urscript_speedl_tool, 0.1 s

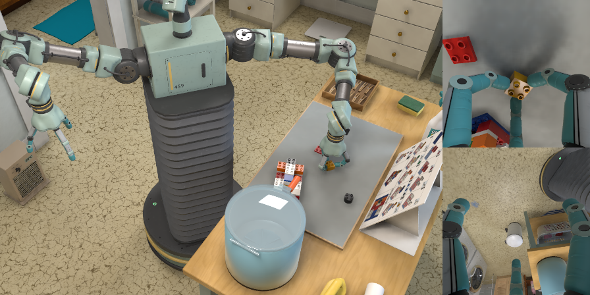R -525 1087 1049, 0 100 0, 96 0 28, 142, tips 0 -82 147, 71 41 147, -71 41 147. L 391 1404 1226, 0 100 0, 98 0 -19, 31, tips 0 26 132, 16 -9 132, -22 -13 132. Base. Camera 1426, -1 73 69, 100 1 0

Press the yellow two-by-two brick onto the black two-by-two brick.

speedl(in_tool([0.000, 0.000, 0.000, 0.00, 0.00, 0.00]), a=5) # right
rq_move(0) # right
set_thumb([0.000, 0.000, 0.000]) # right
set_index([0.000, 0.000, 0.000]) # right
set_middle([0.000, 0.000, 0.000]) # right
speedl(in_tool([0.000, -0.002, -0.009, 0.00, 0.00, 0.00]), a=5) # left
rq_move(228) # left
set_thumb([0.000, -0.014, -0.005]) # left
set_index([-0.010, 0.008, -0.003]) # left
set_middle([0.011, 0.009, -0.004]) # left
set_base([0.000, 0.000, 0.00])
